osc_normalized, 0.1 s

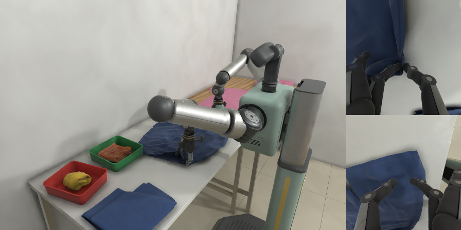R 359 -183 80, -8 0 -100, -100 0 8, 28, tips 0 -24 145, 23 102 129, 0 22 146, -23 102 129. L 350 207 32, 5 -3 -100, -84 54 -5, 0, tips 0 7 146, 23 -78 145, 0 -10 148, -23 -78 145. Base. Camera -181 1097 764, 52 -75 -41, -82 -57 0

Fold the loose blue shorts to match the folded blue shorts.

[0.001, 0.000, -0.003, 0.000, 0.000, 0.000, 0.56, 0.000, 0.000, 0.000, 0.000, 0.000, 0.000, 0.000, 0.000, 0.000, 0.000, 0.000, 0.000, 0.000, 0.000, 0.000, 0.000, 0.000, 0.000, 1.00, 0.000, 0.000, 0.000, 0.000, 0.000, 0.000, 0.000, 0.000, 0.000, 0.000, 0.000, 0.000, 0.000, 0.000, 0.000]
